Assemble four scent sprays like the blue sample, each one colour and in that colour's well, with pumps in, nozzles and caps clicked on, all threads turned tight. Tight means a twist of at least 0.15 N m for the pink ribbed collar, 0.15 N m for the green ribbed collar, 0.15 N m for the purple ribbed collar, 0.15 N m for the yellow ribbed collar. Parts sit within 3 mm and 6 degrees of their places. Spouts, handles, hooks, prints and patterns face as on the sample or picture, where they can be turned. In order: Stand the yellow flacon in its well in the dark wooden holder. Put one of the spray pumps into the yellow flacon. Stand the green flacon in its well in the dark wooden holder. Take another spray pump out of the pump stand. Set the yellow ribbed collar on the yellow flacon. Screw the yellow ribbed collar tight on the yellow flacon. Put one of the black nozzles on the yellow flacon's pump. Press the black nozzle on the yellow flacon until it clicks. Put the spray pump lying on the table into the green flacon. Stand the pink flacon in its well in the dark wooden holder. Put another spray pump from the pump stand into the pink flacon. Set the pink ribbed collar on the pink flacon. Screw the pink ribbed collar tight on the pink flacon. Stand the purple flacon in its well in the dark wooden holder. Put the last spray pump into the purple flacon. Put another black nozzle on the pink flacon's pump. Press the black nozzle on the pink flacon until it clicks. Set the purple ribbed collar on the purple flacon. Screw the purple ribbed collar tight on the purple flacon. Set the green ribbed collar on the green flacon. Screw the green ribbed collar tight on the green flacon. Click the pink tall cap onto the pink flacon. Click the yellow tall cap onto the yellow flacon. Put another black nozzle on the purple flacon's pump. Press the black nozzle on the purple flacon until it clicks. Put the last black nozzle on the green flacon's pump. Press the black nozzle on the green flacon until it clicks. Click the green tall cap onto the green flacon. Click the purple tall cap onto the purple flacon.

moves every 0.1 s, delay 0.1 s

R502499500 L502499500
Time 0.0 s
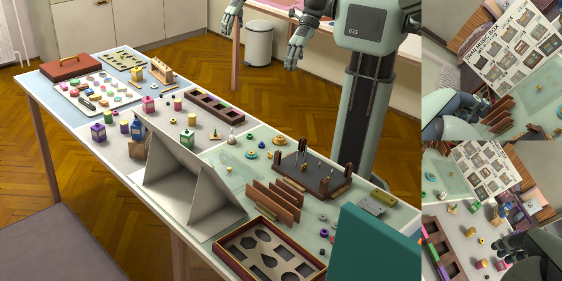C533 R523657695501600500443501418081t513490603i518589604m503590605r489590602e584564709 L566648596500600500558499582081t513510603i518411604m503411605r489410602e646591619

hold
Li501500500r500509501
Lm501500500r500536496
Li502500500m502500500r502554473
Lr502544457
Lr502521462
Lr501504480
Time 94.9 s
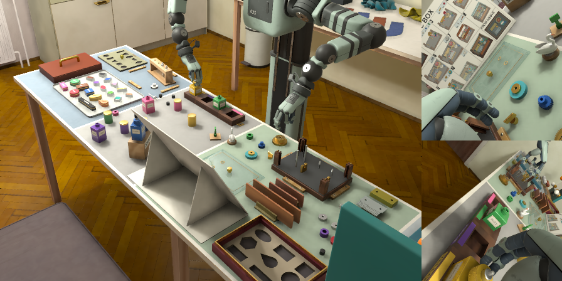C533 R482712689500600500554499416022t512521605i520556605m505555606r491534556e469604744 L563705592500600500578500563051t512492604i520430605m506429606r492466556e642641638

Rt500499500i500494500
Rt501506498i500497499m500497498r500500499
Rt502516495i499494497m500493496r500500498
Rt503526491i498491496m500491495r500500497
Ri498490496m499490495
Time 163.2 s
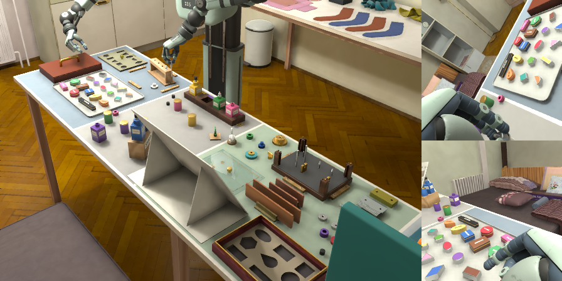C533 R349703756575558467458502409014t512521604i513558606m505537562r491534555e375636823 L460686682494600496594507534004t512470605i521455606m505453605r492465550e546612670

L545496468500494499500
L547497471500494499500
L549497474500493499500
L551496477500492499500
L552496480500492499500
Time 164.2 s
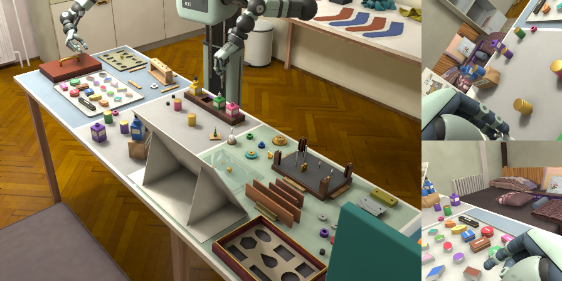C533 R349703756574558467458502409014t512521604i513558606m505537562r491534555e375636823 L511685653498600495581504559004t512470605i521455606m505453605r492465550e593637695

L518516483500496499500
L510513490499498499500
L504509497
L501504500
hold
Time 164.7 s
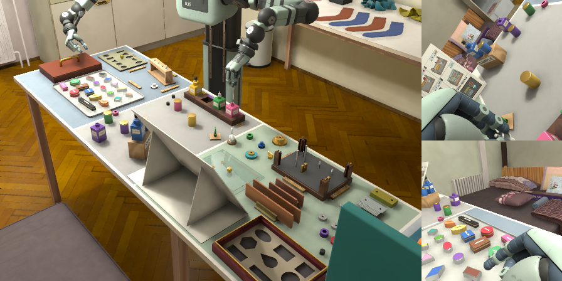C533 R349703756574558467458502409014t512521604i513558606m505537562r491534555e375636823 L519692644500600494577503564004t513471605i521455606m505453605r492465550e595641699

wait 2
L501500501
L501501501501500501500
L501502501501500502500
L502504500501500503500
L502506500502500503500
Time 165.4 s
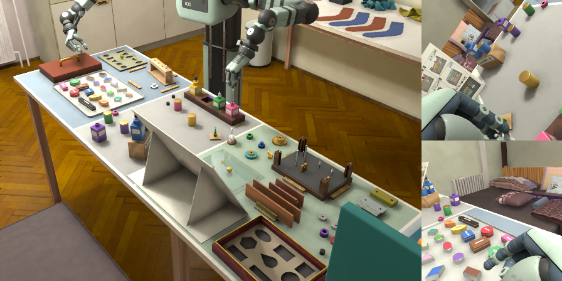C533 R349703756574558467458502409014t512521604i513558606m505537562r491534555e375636823 L519693645499600495577504564004t513471605i521455606m505453605r492465550e595641699

L502510501502500502500e501498501
L501514501t500493498
L500517501500500501500
L501520501
L501521501
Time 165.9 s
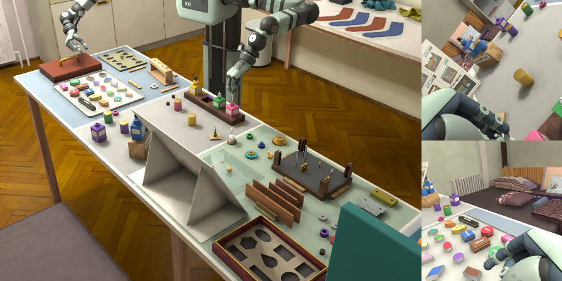C533 R349703756574558467458502409014t512521604i513558606m505537562r491534555e375636823 L519699645496600497577505564004t513470605i521455606m505453605r492465550e596641700

L501520501
L501516501
L501511500
L501506500
L501502501
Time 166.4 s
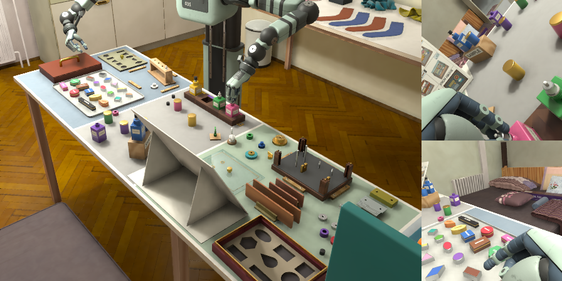C533 R349703756574558467458502409014t512521604i513558606m505537562r491534555e375636823 L520709645495600497577505564004t512470605i521455606m505453605r492465550e595641699

hold
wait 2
Lt500497499i499502499m500501499
L501499501t500499500i500501500m500501500
Lt500501500i500499500m500499500
L500499500i500499500
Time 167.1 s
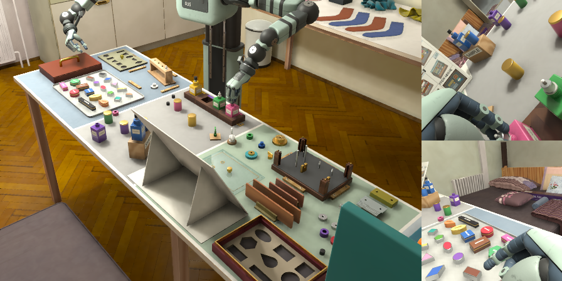C533 R349703756574558467458502409014t512521604i513558606m505537562r491534555e375636823 L520709645495600497577505564005t512471605i521455606m505453605r492465550e595641699

Lt500501500i500497500m500499500
Lt500501500i501494501m500498500
Lt501504499i501491500m500495500
L501499501t501507499i500486499m500492500r500501502
L501497501i499491498m500491500r500501504
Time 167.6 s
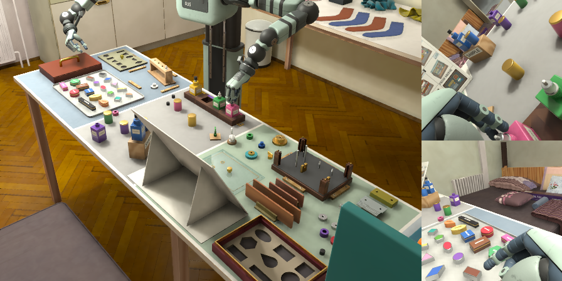C533 R349703756574558467458502409014t512521604i513558606m505537562r491534555e375636823 L519709645495600497577505564012t512475605i521451607m505449605r492465550e595641699

L501493500t500504500i499493499m500495500
L500488500t500501500r500500503
L498484499
L492483496
L483484492t500501500i500499500m500499500
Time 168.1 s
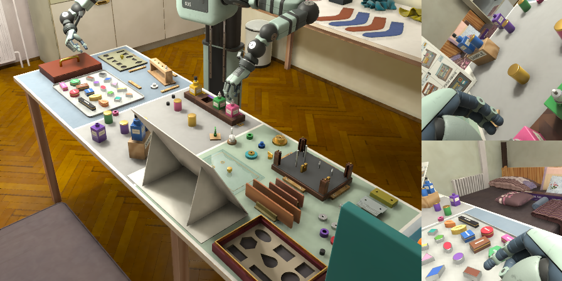C533 R349703756574558467458502409014t512521604i513558606m505537562r491534555e375636823 L519704644495600497577505564024t513479605i520442605m505442605r492466555e595641700

L472489485t500504500i500495500m500495500
L463494480500501499500t500506500i500494500m500494500
L457498478
L454501479500501500500
L452503481500501500500t500501500
